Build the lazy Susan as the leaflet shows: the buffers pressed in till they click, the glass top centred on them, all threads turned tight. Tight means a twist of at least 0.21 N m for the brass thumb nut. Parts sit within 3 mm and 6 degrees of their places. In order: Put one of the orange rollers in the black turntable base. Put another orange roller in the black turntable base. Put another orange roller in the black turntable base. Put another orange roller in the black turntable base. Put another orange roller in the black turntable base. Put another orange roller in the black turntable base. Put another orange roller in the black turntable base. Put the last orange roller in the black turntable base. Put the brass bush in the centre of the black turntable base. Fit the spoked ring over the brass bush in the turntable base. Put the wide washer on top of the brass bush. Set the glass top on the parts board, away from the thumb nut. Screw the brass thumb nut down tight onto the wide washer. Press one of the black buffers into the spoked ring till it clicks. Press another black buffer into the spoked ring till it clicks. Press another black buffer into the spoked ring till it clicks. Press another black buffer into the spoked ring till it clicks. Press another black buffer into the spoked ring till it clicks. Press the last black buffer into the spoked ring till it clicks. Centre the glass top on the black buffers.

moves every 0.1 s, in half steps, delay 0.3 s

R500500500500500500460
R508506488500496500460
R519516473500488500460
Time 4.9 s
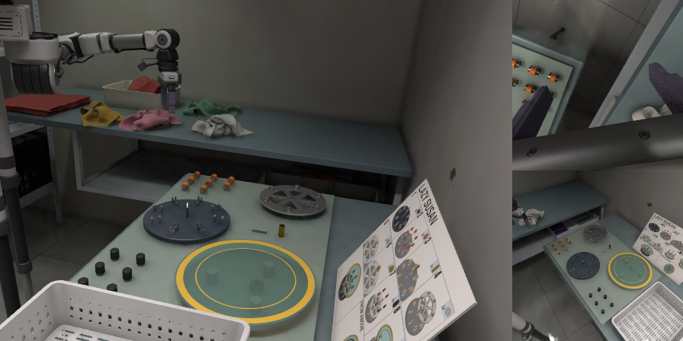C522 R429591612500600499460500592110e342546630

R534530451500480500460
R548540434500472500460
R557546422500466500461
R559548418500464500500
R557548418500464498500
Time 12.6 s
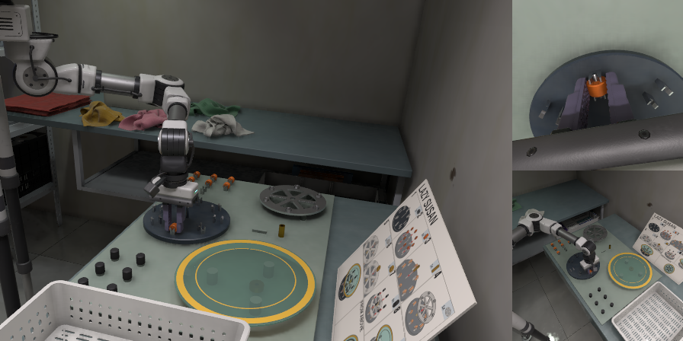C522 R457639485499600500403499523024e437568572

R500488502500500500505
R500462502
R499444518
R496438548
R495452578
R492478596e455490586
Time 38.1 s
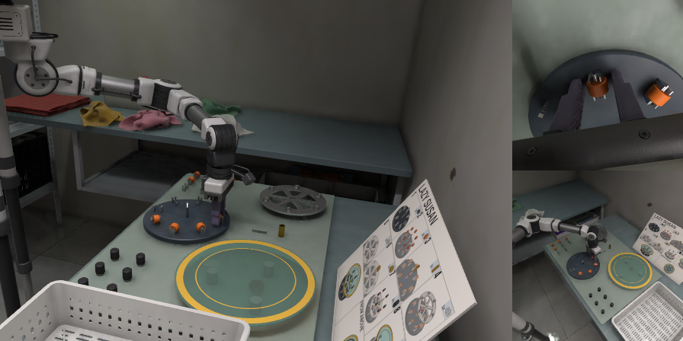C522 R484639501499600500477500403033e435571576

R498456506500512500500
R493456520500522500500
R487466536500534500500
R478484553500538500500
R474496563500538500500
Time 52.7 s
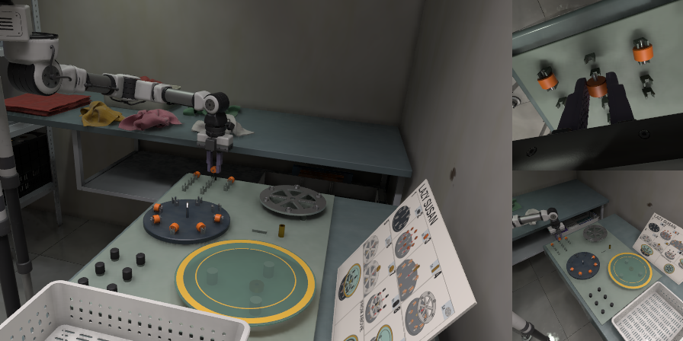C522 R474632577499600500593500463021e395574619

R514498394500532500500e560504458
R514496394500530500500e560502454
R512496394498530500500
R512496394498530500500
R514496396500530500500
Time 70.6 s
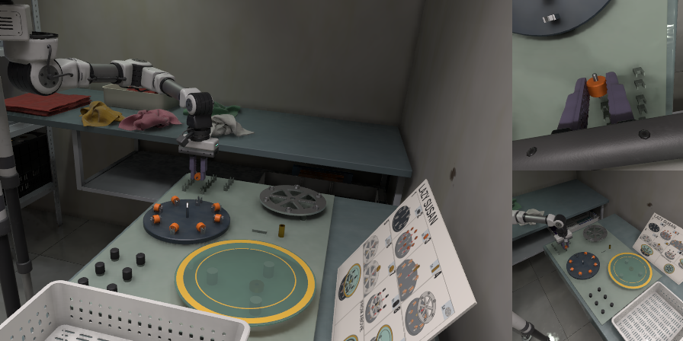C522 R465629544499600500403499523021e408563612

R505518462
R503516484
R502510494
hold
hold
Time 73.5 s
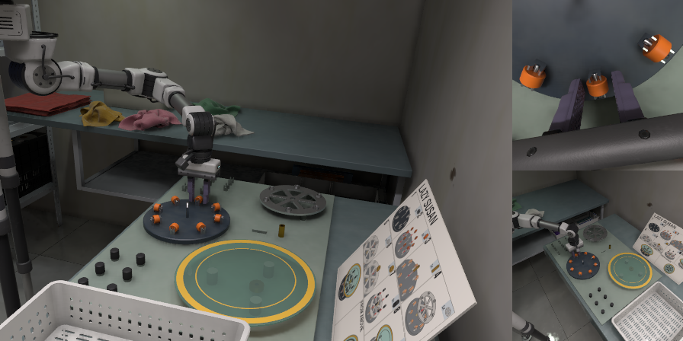C522 R467637528499600500403499523033e418567602

R500456500e500486502
R500474500
R500490500
hold
hold
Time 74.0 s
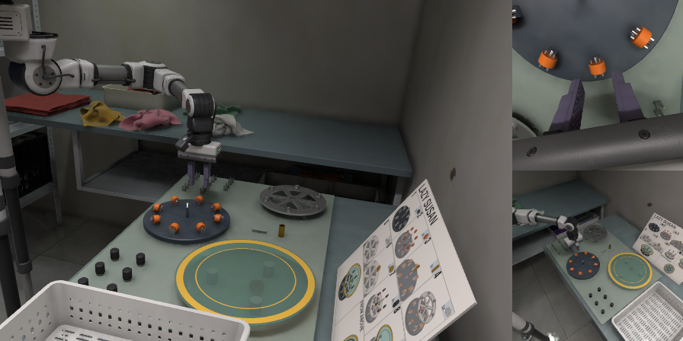C522 R467625528500600500403500523033e418561603

B500498501
B501493505
B502486511
B503478516
B503471520
B504466524
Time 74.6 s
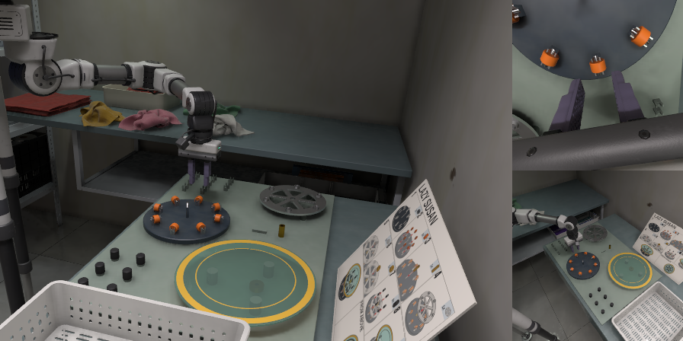C522 R468624528499600500403500522033e418561602

B505463527
B506461528
B505461528
B505463526
B504466524
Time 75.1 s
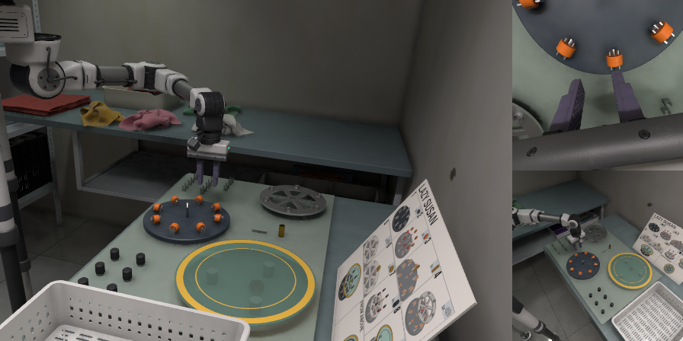C522 R476624528499600500401499514033e420561597

B504471521
R500500500 B503477517
B502483512
B501491507
hold
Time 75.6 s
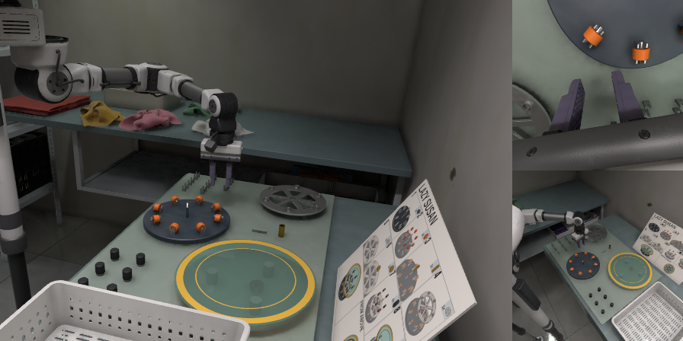C522 R484624528499600500400499505033e422561593

hold
hold
hold
hold
R502478498
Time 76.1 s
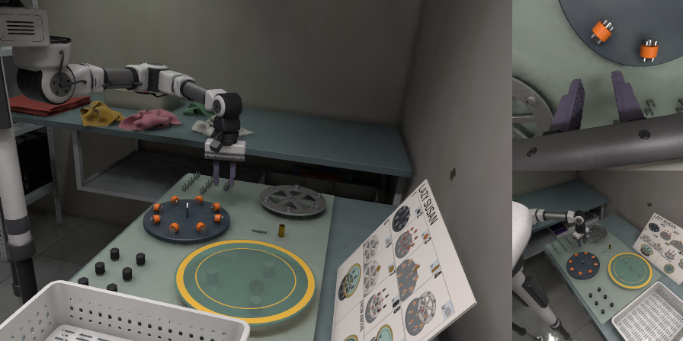C522 R485624529499600500400499503033e422561592

R508458492
R535464473
R562488454
R576506443
R578514439
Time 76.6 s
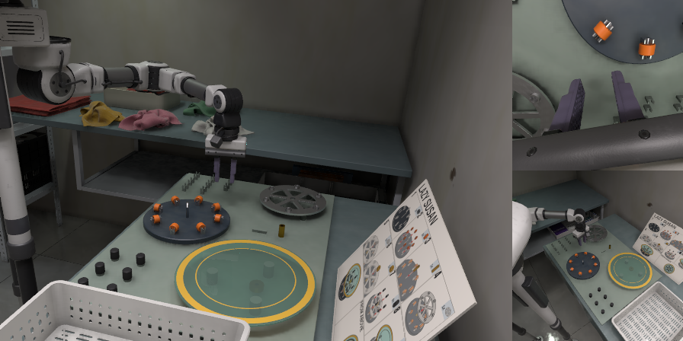C522 R487619527500600500400500503033e425558590

R578516439
R578516439500498498500
R580518439
R580518439
R574524443
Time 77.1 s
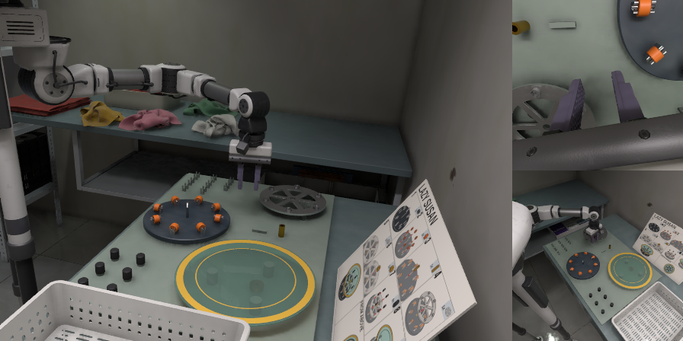C522 R507621512499600500400499503033e444559571

R564530450
R541532469
R519530487
R506522498
R502512500
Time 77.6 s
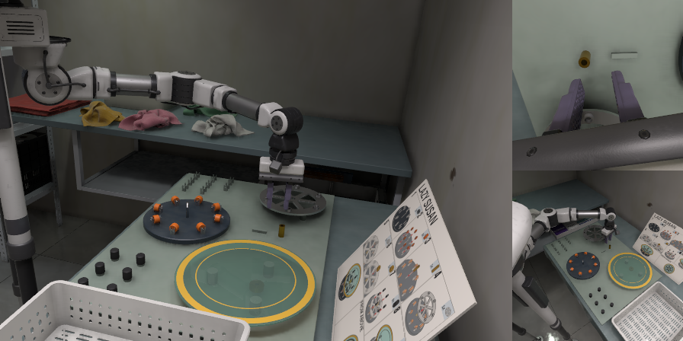C522 R525627497499600500400499503033e455562550

hold
hold
hold
hold
R502524502500496500500
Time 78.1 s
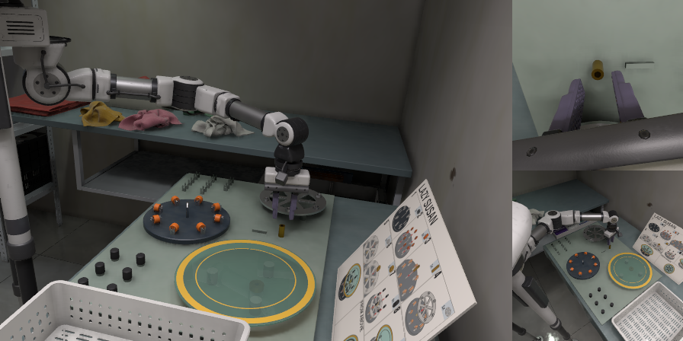C522 R527631496500600500400500503033e455563550

R502546502
R500550502500498502500
R500536500
R500522500
R500512500
hold
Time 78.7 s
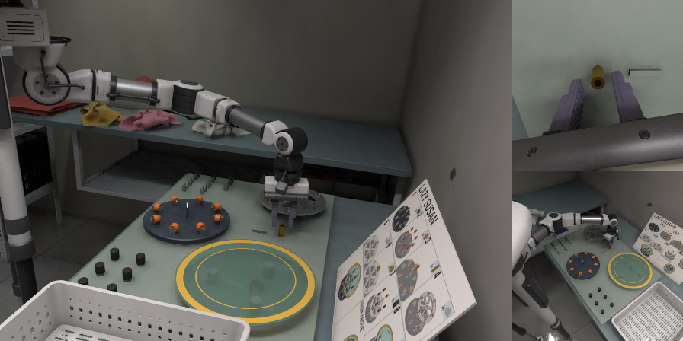C522 R527638496499600500400499501033e455567549

hold
R500500500500498500468
hold
hold
hold
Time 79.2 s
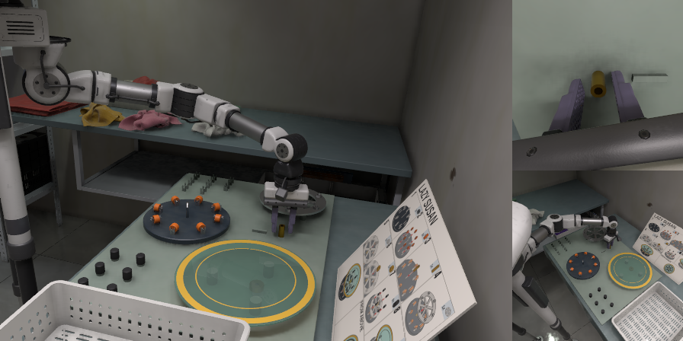C522 R527641496499600500400499500033e455569548

hold
hold
hold
hold
hold
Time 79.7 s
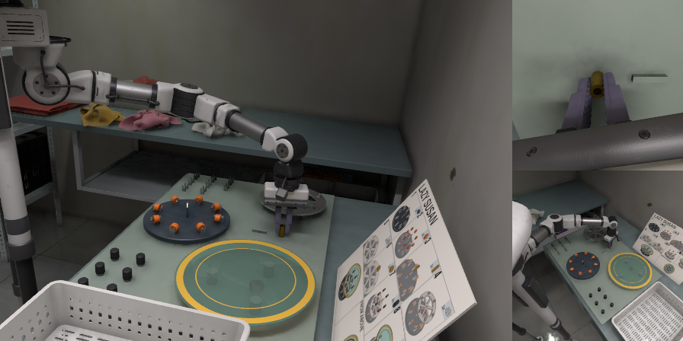C522 R527641496499600500400499500015e455569548

hold
R500474500
R496444500
R486418501e493470524
R468410505e484464541
R438430510
R409456515
R395476516
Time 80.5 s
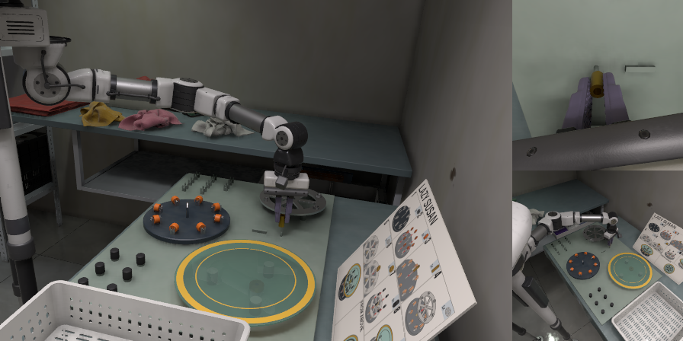C522 R525629497499600500400499500014e454562553

R389484516
R387490516500498502500
R387490516
R389490516
R389490516
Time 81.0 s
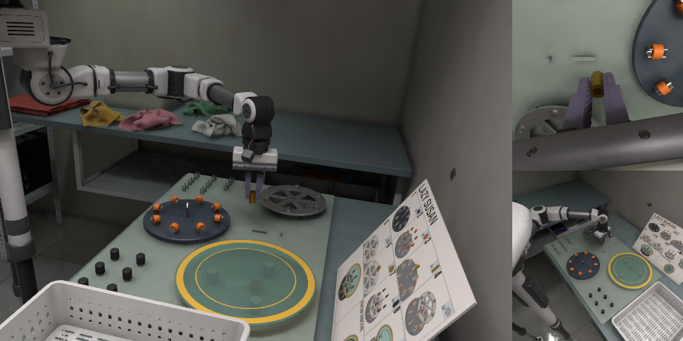C522 R503619500500600500400500500014e445558569

R391490516e448504552
R397492516
R428506511500498502500
R460518505
R482516501
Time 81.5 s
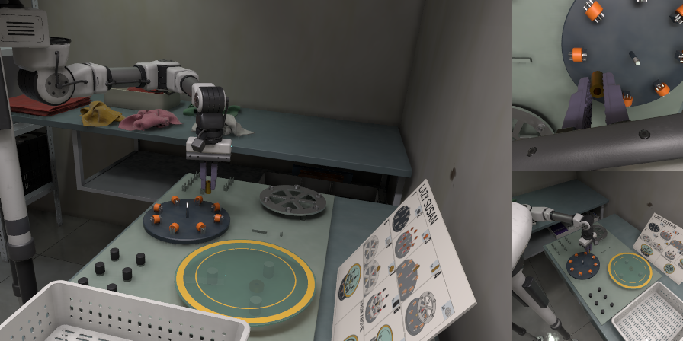C522 R471616505500600500400500499014e430558587

R492510500
R498504500
hold
hold
R500518500500498500500
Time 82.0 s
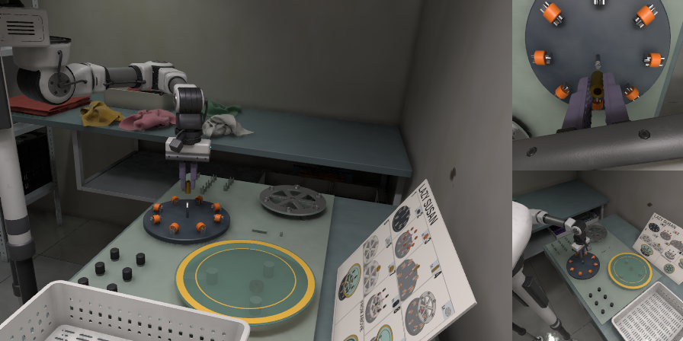C522 R462618506499600500400499498014e427559589

R500532500500496498500
R500532500
R500520500
R500514500
R500514500
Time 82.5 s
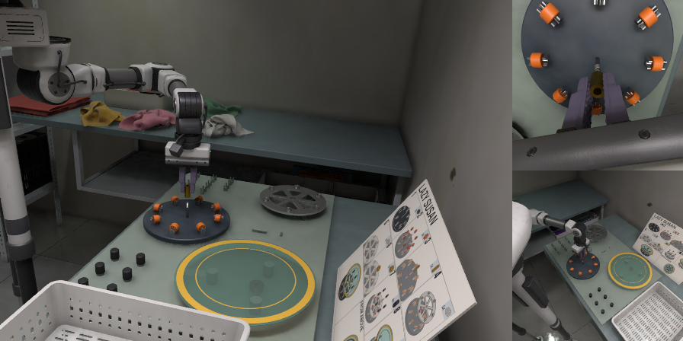C522 R462622506499600500400499497014e427561589

R500526500
R500538500
R500542498
R500540500
R500530500
